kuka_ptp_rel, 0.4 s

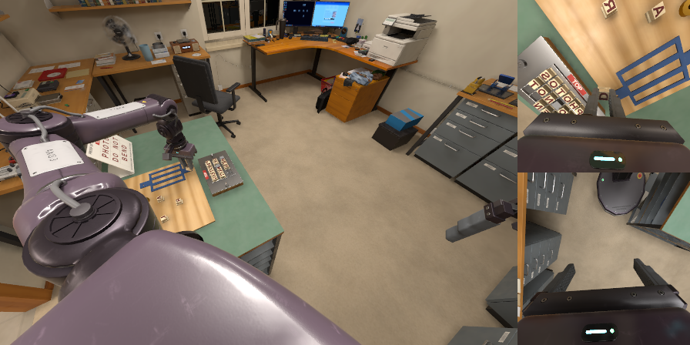R joints -17 139 44 121 -75 47 154, 386 -217 380, 0 0 -100, 0 100 0, 110. L joints 80 90 -97 79 -74 3 105, 358 603 87, 0 0 -100, -43 91 0, 18. Torso joints 835. Base. Head 35 50. Camera 117 47 662, 52 37 -77, 57 -82 0

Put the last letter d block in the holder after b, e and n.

R: PTP_REL {A1 0.39, A2 0.09, A3 -0.19, A4 0.17, A5 0.19, A6 0.21, A7 0.14}
L: PTP_REL {A1 5.12, A2 -11.71, A3 -3.48, A4 2.49, A5 -1.46, A6 -1.72, A7 37.70}
L: GRIP(10.3)
